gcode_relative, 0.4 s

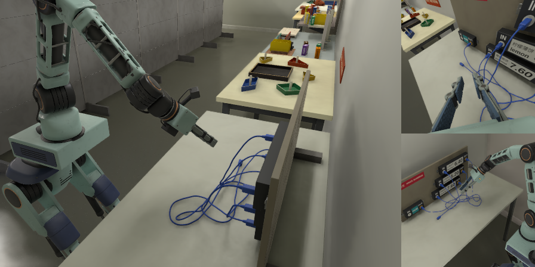R 564 54 204, 36 62 -70, 86 -51 0, 28. Base. Camera 845 -712 666, -32 82 -48, 93 38 2

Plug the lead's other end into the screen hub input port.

G91 G1 X23.5 Y56.9 Z-37.7 A2.7 B-1.4 C16.0 S27.8
